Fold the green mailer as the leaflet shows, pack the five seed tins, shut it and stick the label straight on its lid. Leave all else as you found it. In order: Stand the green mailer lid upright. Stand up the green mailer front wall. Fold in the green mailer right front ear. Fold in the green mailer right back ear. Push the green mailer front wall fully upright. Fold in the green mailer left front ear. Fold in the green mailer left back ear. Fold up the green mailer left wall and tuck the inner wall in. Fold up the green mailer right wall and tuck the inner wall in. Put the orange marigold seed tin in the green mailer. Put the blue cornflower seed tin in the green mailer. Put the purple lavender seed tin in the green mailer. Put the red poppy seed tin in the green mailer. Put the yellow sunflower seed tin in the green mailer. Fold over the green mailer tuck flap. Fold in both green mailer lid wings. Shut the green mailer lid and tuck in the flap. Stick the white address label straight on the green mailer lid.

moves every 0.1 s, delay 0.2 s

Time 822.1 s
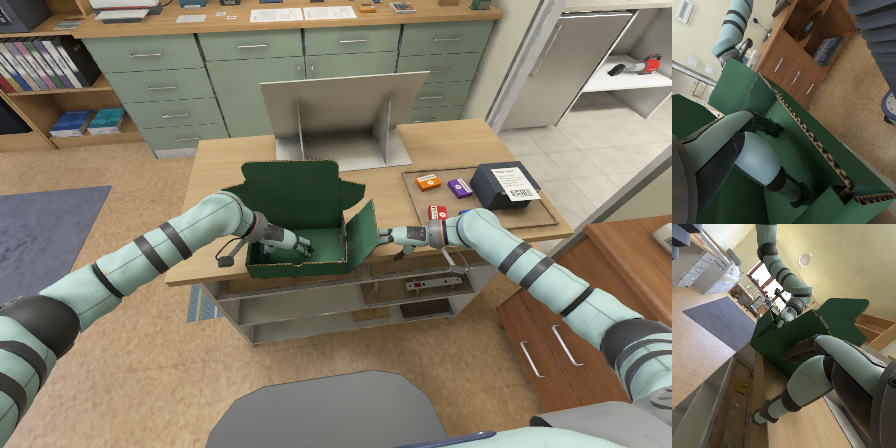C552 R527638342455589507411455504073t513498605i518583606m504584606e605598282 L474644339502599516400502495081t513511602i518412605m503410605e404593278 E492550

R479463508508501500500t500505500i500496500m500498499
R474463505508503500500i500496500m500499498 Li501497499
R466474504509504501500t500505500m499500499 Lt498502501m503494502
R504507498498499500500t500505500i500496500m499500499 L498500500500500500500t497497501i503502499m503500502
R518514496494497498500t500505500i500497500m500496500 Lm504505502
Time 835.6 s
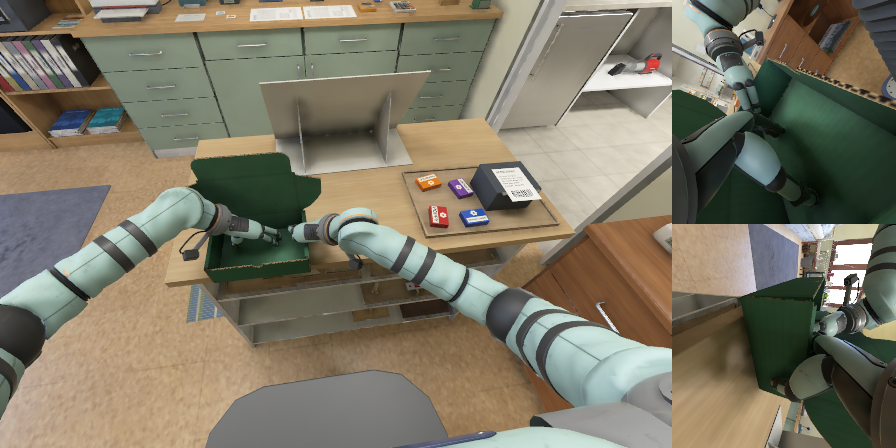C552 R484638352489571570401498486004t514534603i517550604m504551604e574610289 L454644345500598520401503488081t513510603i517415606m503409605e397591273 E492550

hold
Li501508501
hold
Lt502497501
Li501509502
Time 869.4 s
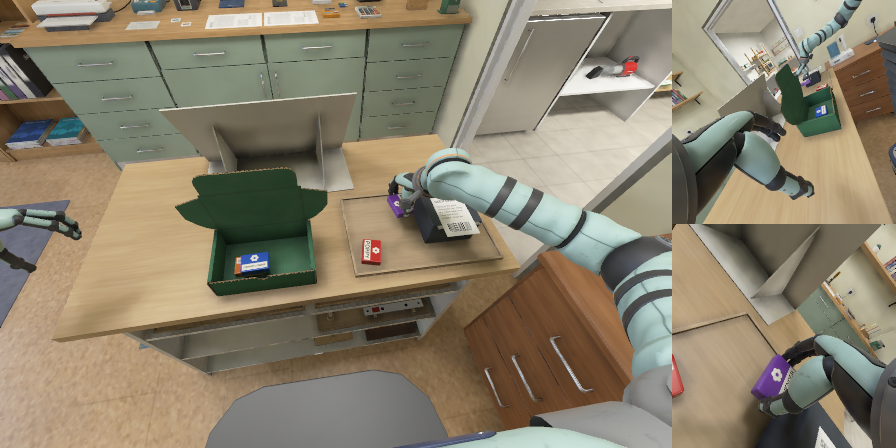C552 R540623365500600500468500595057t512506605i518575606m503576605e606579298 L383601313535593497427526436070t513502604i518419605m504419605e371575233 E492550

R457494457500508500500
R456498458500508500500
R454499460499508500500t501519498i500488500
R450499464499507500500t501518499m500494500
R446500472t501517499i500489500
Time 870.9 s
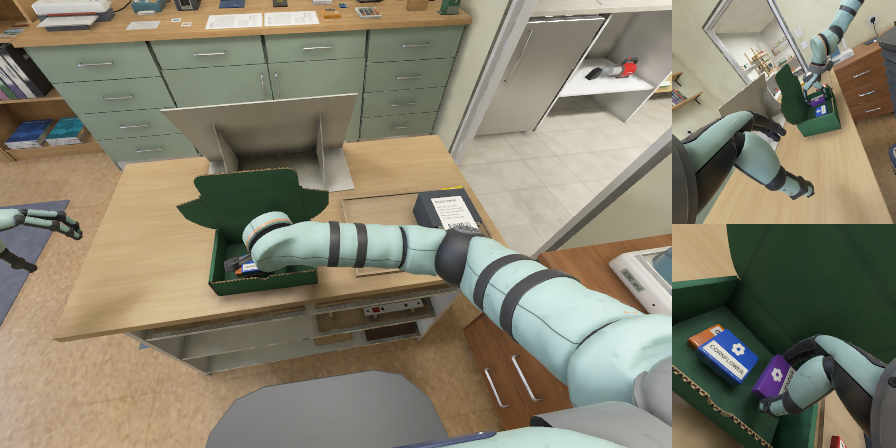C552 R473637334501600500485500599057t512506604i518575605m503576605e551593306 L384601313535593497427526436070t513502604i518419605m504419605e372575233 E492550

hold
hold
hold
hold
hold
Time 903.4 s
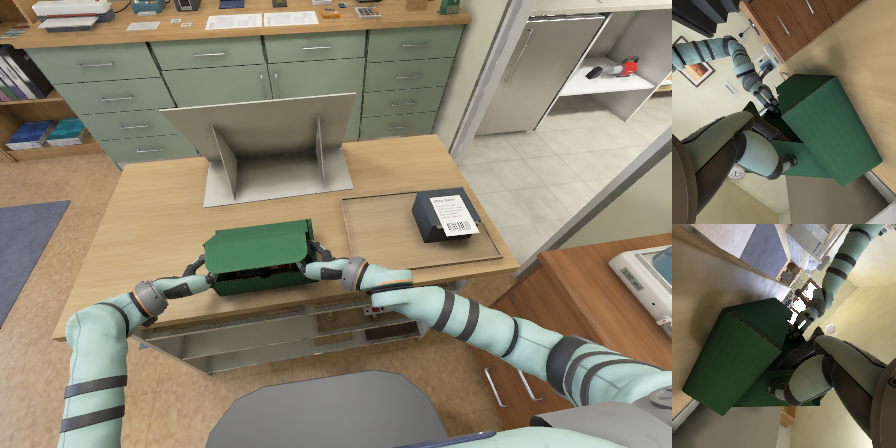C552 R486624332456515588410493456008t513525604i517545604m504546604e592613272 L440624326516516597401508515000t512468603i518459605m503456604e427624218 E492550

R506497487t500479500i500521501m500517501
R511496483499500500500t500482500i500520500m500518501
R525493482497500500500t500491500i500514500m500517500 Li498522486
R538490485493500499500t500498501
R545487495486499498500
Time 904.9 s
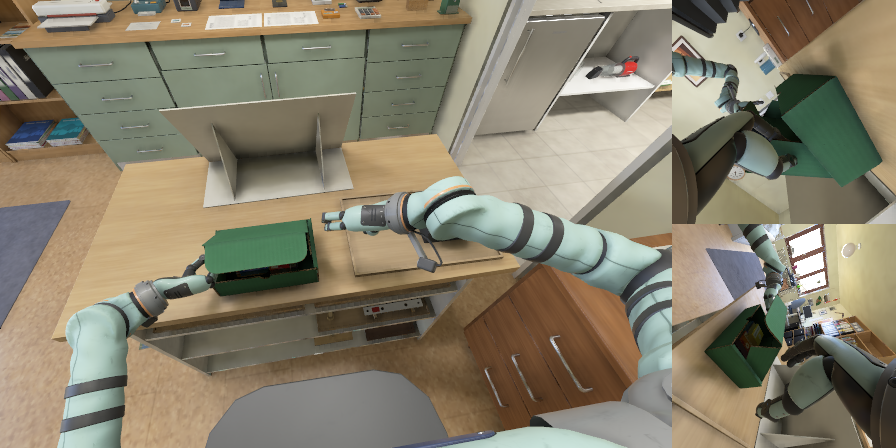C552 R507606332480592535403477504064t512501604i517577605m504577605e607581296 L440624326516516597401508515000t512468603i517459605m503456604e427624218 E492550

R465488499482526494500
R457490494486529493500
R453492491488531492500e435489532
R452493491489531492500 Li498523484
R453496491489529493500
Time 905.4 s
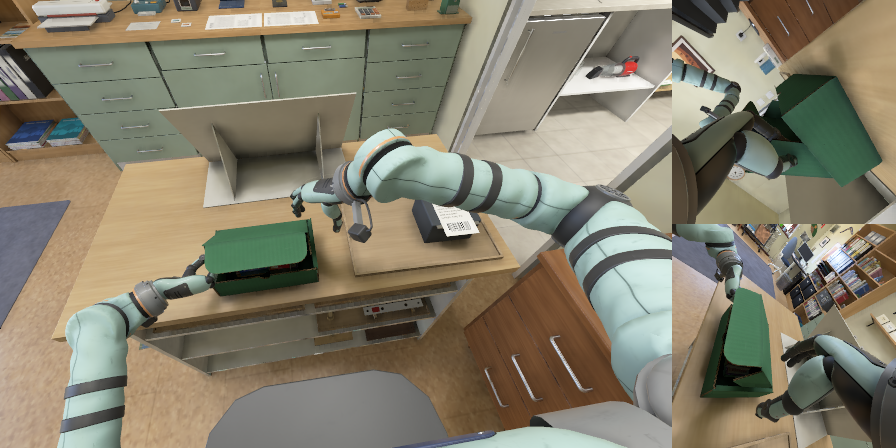C552 R488601330500600505416497554064t512501604i517577605m504577605e581574315 L440624326516516597401508515000t512468603i517459605m503456604e427624218 E492550

R456504490491524495500
R462512491494517496500
R472517493497509498500
R481518494
R491511496
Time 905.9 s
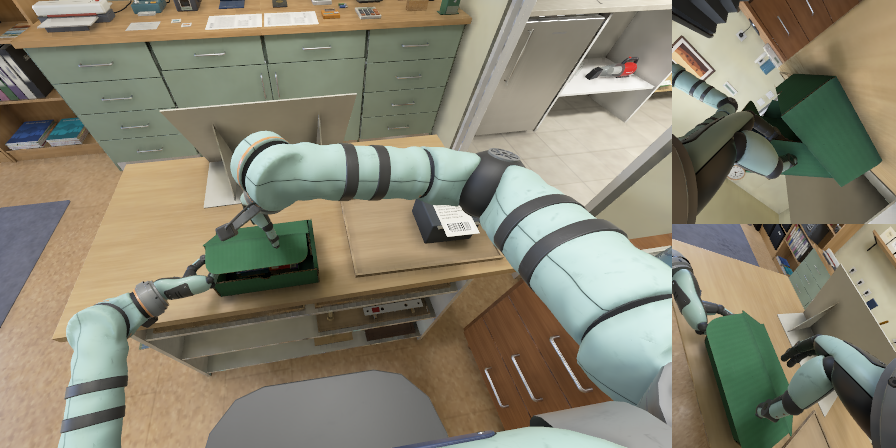C552 R467605326509599489443514581064t512501604i517577605m504577605e551568319 L440624326516516597401508515000t512468603i517459604m503455604e427624218 E492550

hold
hold
Lt504481492i498522486
R500500499 Lt502491497i499512494m500501500
R500502498500501501500 L500499500t500500499i500499500m500499500
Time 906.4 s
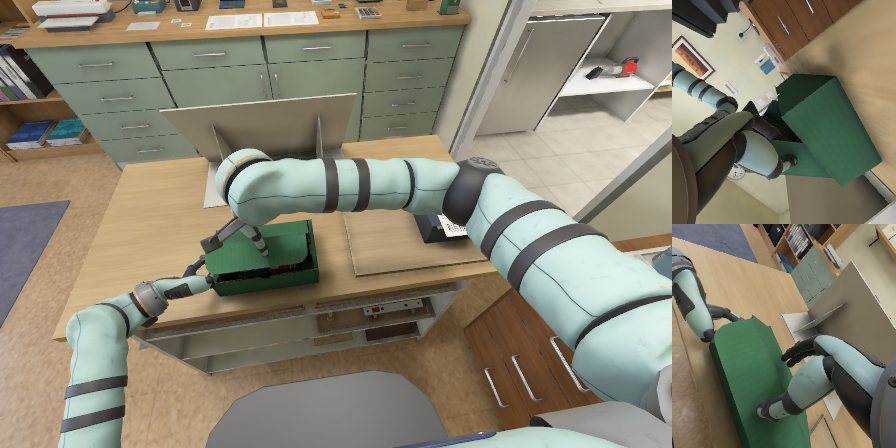C552 R465608325508599489443514581064t512501604i517577605m504577605e549570318 L440624326516516597401508515000t512468603i517459604m503456604e427624218 E492550

R500503497 L500500499t500501500
R500502498 Lt500502500i500499500m500498500
L500499498t500502500i500499499m500498500
R501499499 L500499496t500503500i500498499m500497500
L500498493t501509501i500487500m500490501
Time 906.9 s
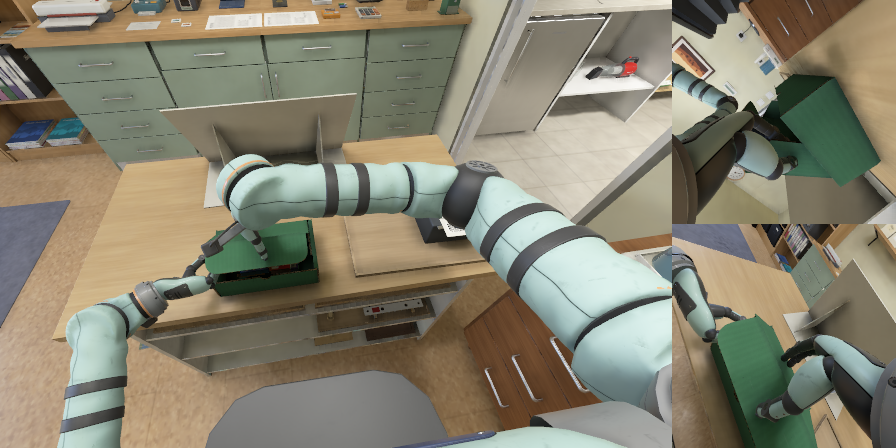C552 R464610324507599489443514581064t512501604i517577605m504577605e549571318 L440625325516516597401508515003t512470603i517455605m503453604e427624217 E492550

L500497490t501515502i500480500m500487501
L499496485t501519501i500477500m500484500
Ri501500500 L495495480t500520500i500480500m500483500
L483492474497500500500t500519500i500483501m500481501
L470489472491499498500t500519499i500484500m500480500
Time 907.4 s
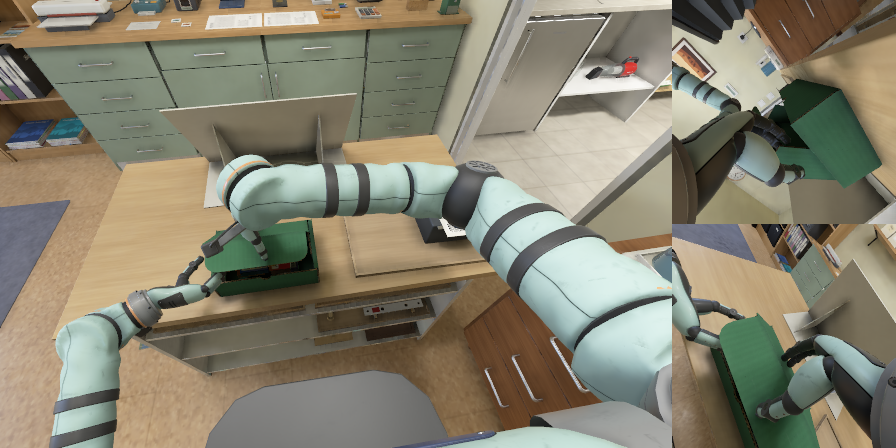C552 R464610324507599489443513581064t512501604i517578605m504577605e549571318 L438624318516516597401508515044t513489605i518431605m503435605e427623211 E492550

L462487484482497497500t500512500i500489500m500485500
Ri500499500 L462485502473495496500
L473483526467495497500
L485482545465495497500e437466564
L490481553464495498500e448460578
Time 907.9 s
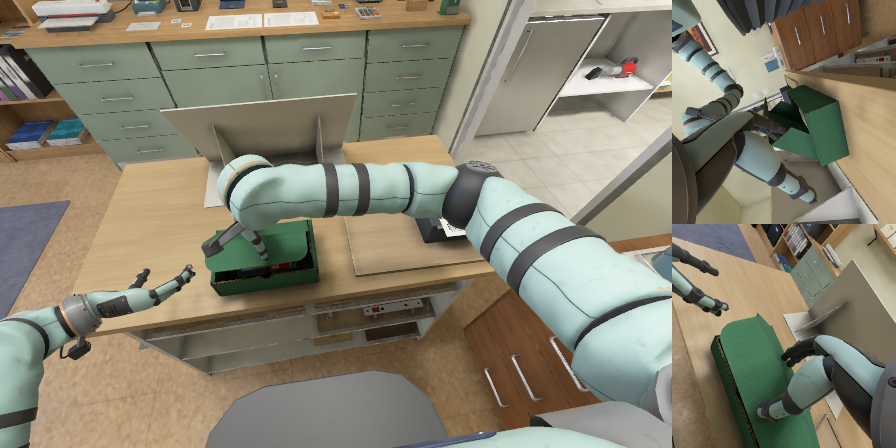C552 R464610324507599489443513581064t512501604i518578605m504577605e549571319 L421618316513552584402517504080t512507604i518414605m503414606e400611212 E492550

L494481553465495498500
R502500498i500499500 L508485547471495500500
L525491541478496501500
R502501497 L541498534485497502500
R502502496 L553503529491498503500
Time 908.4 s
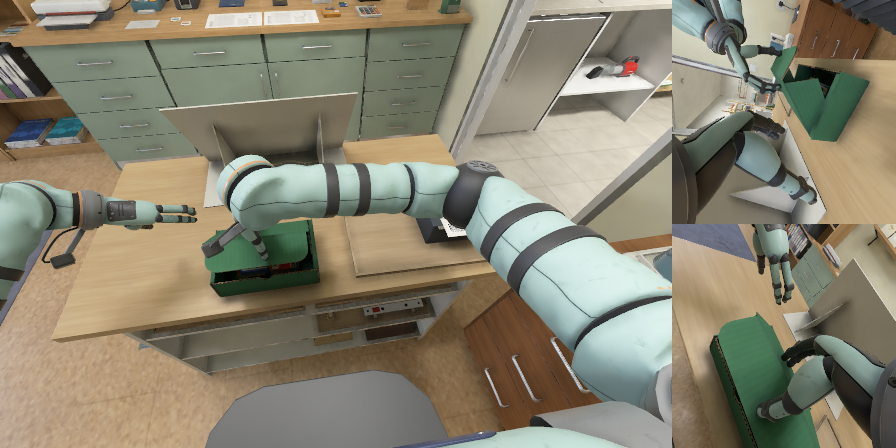C552 R465610323507599489443513581064t512501604i518578605m504577605e549571317 L422612341509590542403517485080t512507604i518414605m503414606e384591252 E492550

R502503496 L557505527493499503500
R501503497 L557508525493499503500
R501502497501500501500 L550521518495499502500
R502502497 L540534510498500501500e534517515
R501501497501500501500 L528537502499500501500e527520504
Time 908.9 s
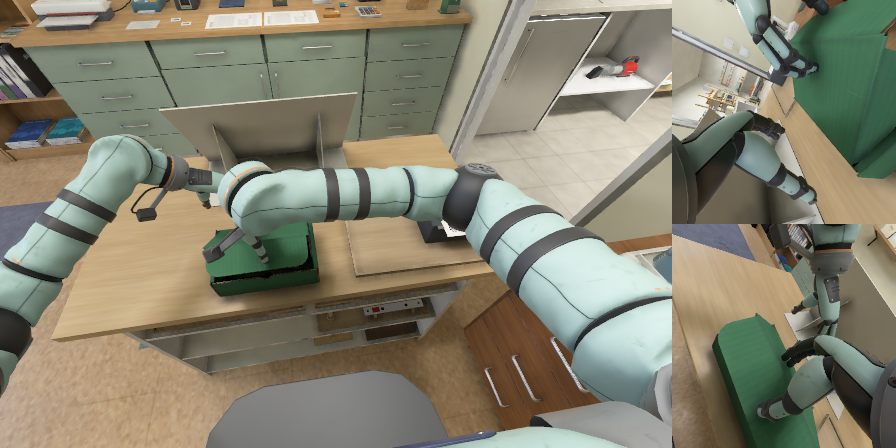C552 R464611322506599490443512581064t512501604i518578605m504577605e549572317 L448619356503596528403509480080t512507604i518414605m503414606e399590274 E492550

Ri500498501 L519532497
L510519497
R501499499 L504506498
hold
hold
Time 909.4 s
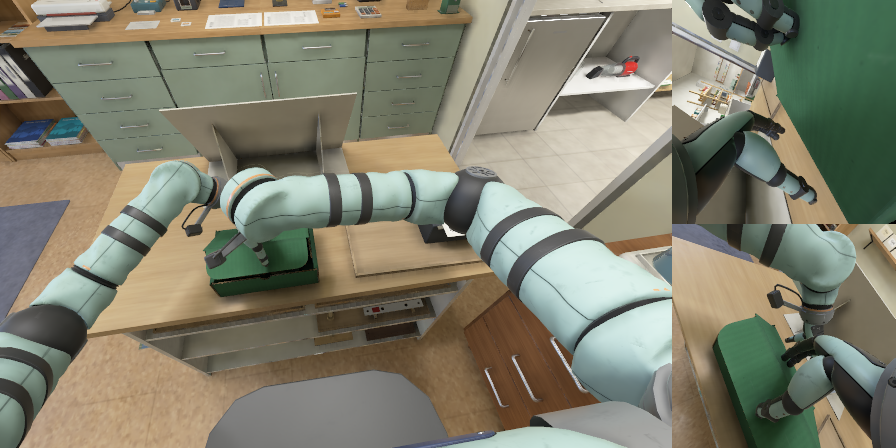C552 R465612322505599491443511582064t512501604i518578606m504577605e550573317 L456632356502596527402508479080t512507604i518414605m503414606e407596275 E492550

L502498499
hold
L502498499
L503497498
Ri501498500
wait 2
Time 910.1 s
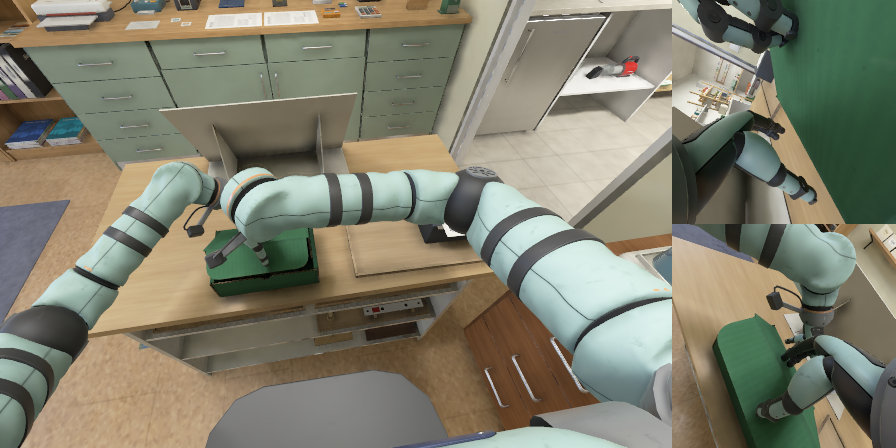C552 R465612322505599491443511582064t512501604i518578606m504577605e550573317 L457632356502596527402508479080t512507604i518414605m503414606e407596275 E492550

R501499500502500501500 L501501495
R501499500504500503500 L501503491501501500500
R501500500506500504500i500499499 L501502491
R501503499508500505500 L501500494
R502506499509500506500i499501499 L501499497
R502508500509500506500i499502500
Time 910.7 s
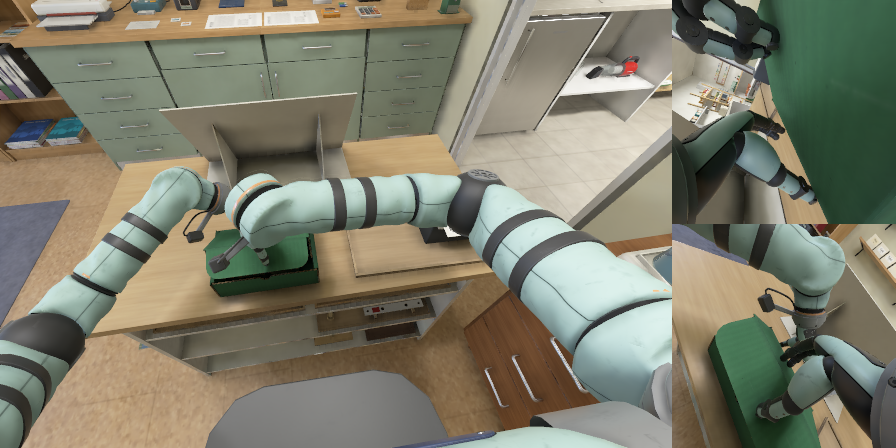C552 R465612323501600498443502582063t512501604i518575605m504577605e552575316 L457634353503596528402508480080t512507604i518414605m503414606e406598272 E492550

R502509501509500506500t501500500
R502509502509500506500
R501508503508500505500
R500508504505500504500
R500507506503500502500t500502500
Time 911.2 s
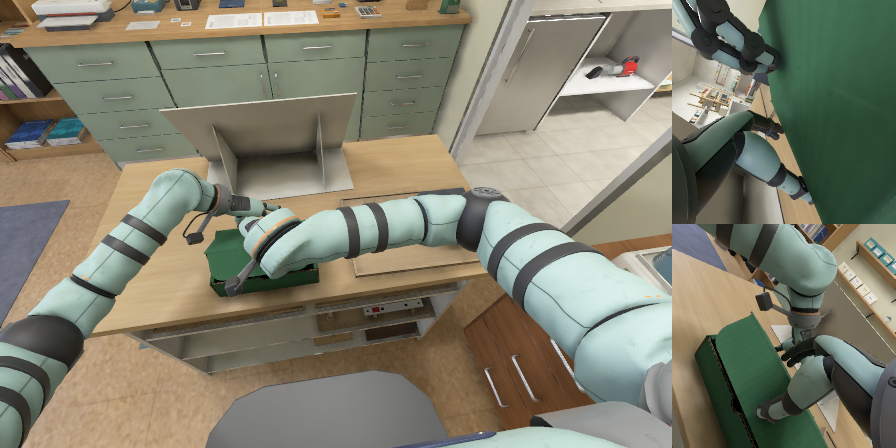C552 R464617324490598514444482581065t513500604i517577605m504577605e556582314 L457634353502596527402508480080t512507604i518414605m503414606e405598272 E492550

R500507507t500503501
R500505507500500500500
R500503505t499504501
R501504501502501502500
R502506498505500503500
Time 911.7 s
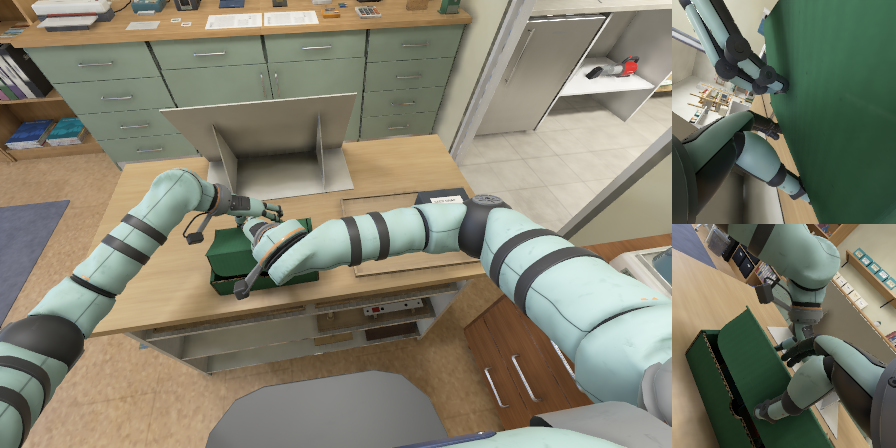C552 R464621328488598517444479580066t514499604i517577605m504577605e557583314 L457633353502596527402508480080t512507604i517414605m503414606e406598272 E492550

R502507496507500504500t498505500
R502506495506500504500t498506500 Li501501500
R501504495500501500500 Lt501500500
R500503496494502496500t498504501i501499501
R500502496494501496500i501497501
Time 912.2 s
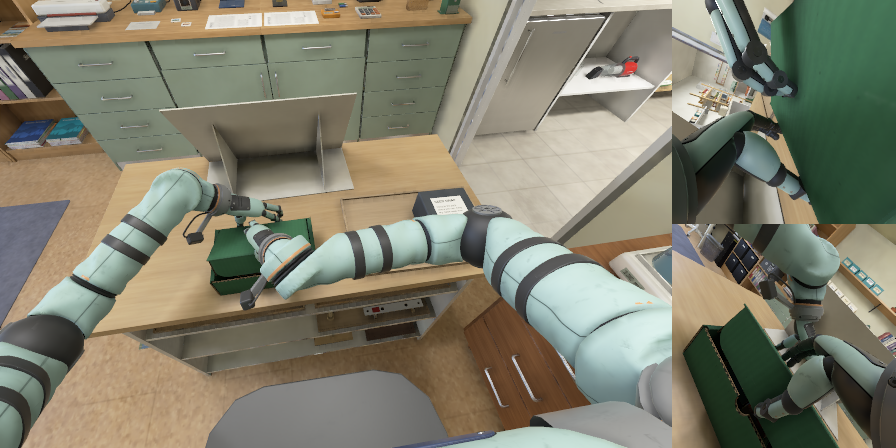C552 R464624327483595524446470579064t513501604i517579605m504578605e558587311 L457633353502596527402508480080t512507604i518415605m503414606e405598272 E492550

Li501499500
Rt499502500
Rt500506500i500493501m500496500 Li500499500
Rt501506500
Rt501505500
L500499499
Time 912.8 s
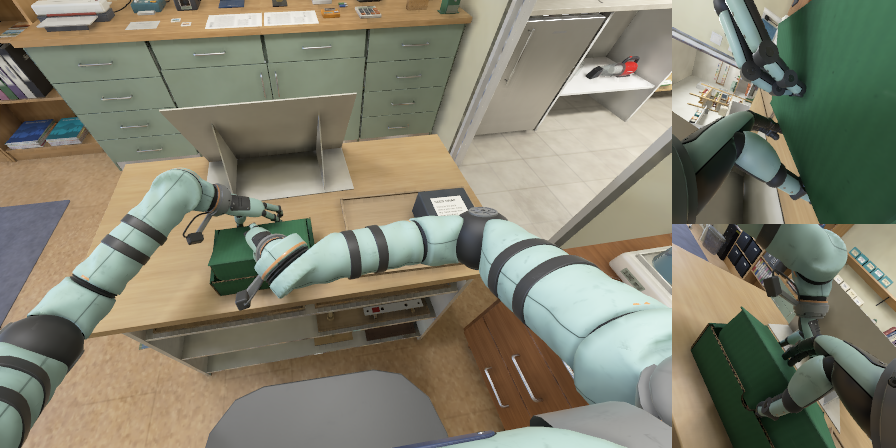C552 R464624325487597519446477581064t513503605i517580605m503579605e557587311 L457634353502596527402508480080t513507604i518414605m503414606e405598272 E492550

Rt500504500
L500499499
Rt499504500
Rm500497500
Ri500495500m500498500
R500500499496501498500t499502500i501496500
R498501500490503494500t499500500i501497500m501499500e488492504
R496501500486505491500i501498501
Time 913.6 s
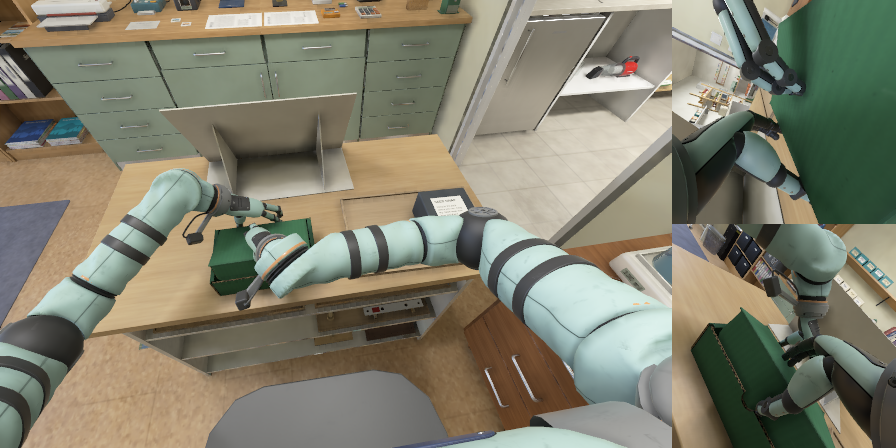C552 R464624325487597518446478581063t513503605i517579605m503579605e556587311 L457634353502596527402508480080t513507604i518414605m503414606e405598272 E492550

R496502499485506491500t500501500i500497501m500498501
R497502498486506492500t500501500i500499501m500499501 L500498500
R498502498488505494500t501500500i500499500 L500496502i500501500
R499502499491503496500t500499500 L497485503
R500503499495502497500t500498500i500501500 L493469502
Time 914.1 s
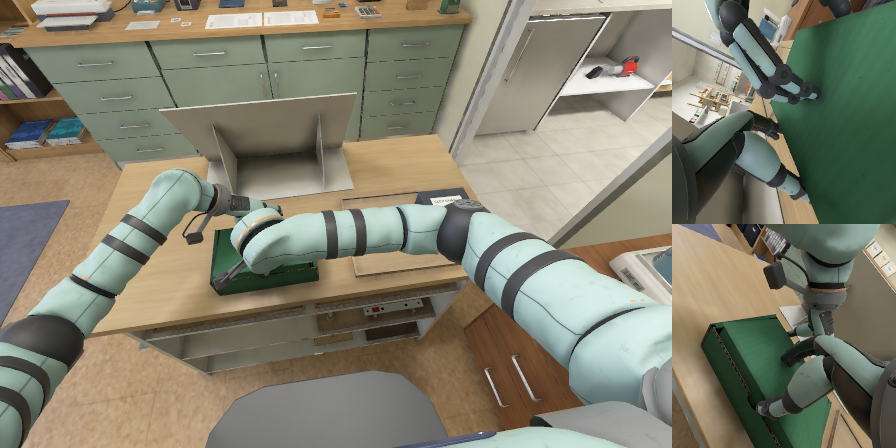C552 R463626325502600495454506589062t513503605i518577606m503578605e547583312 L457633354502596527402508480080t513507604i518414605m503414606e406598273 E492550

R501503498497501499500i500501500 L486463497499498498500i500499500
L487477495498498498500
L495492497
Rm500498500
R501499500
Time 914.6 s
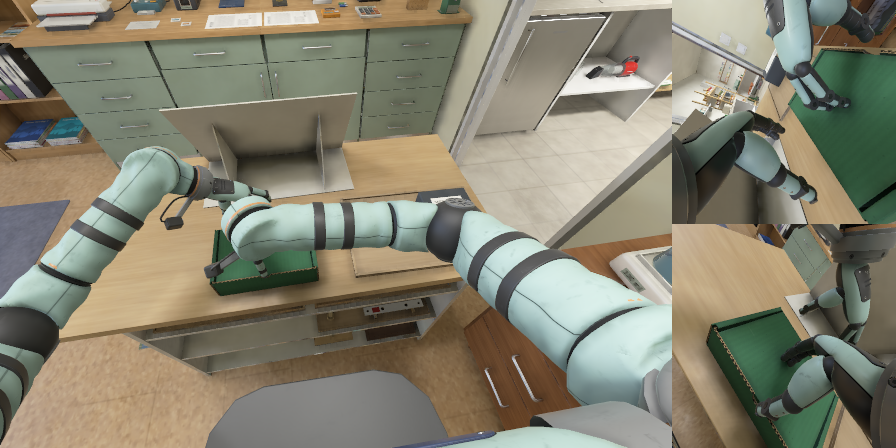C552 R463627324505599488457513589064t513502605i518577606m503579605e546583312 L451622353504596526403509478080t513507604i518414605m503414606e400592273 E492550

Rm500497500
hold
hold
R502498498
L500498499
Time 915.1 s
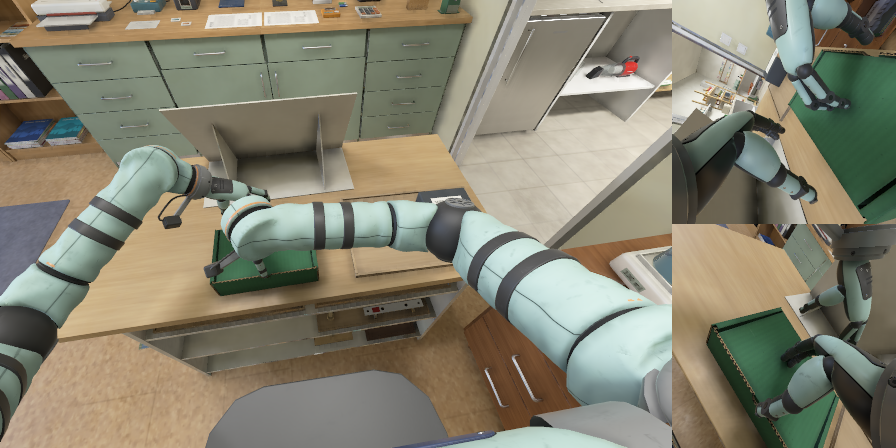C552 R463627324505599487456514589063t513501605i518577606m503577605e546583312 L451622353504597526403510478080t513507604i518414605m503414606e400592273 E492550

R502499499m500501500 L493491495499498498500
R503500499 L482482490497495496500
R502495498501500499500 L471479484495492493500
R502488498m500502500 L462479479494490491500
R509480500502500501500m500501500 L459480476493490491500
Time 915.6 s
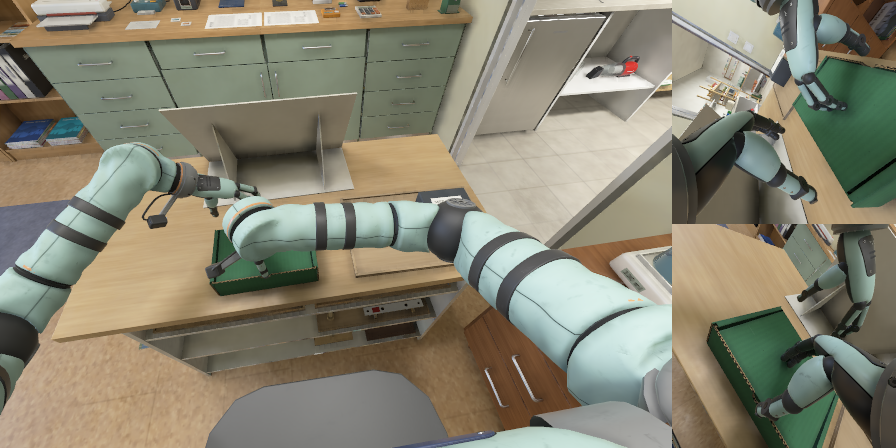C552 R463626324506599488457513589063t513501605i518577606m503577605e546583312 L444616349508597522405514471080t513507604i518414605m503414606e393590268 E492550

R520474503505501502500 L459481476493490491500
R535478506509502504500 L464483478494491491500
R548487508515503506500 L471486482495493493500
R555494508518503507500 L483491489496496496500
R556497508517503507500 L494495495
